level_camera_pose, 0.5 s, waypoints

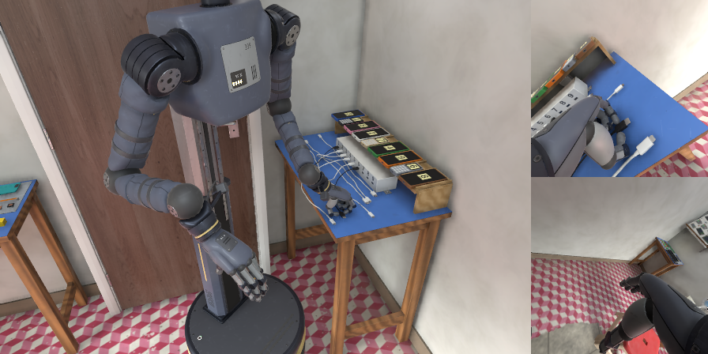R -89 621 547, 0 100 0, 88 0 -48, 96, tips 15 -12 123, 21 106 124, 4 106 125, -13 107 122, -28 104 102. L 231 834 1014, 7 100 1, -98 7 -19, 7, tips 18 -31 106, 18 -63 108, 6 -44 74, -10 -41 66, -22 -40 59. Base. Camera 830, -3 54 84, 100 5 0
R478655387500600500588500452096t500500500i500500500m500500500r500500500l500500500 L558709504507600501402507481007t500500500i500500500m500500500r500500500l500500500 B500500500

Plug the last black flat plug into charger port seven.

L558709504507600501402507481003t500498501i501506499
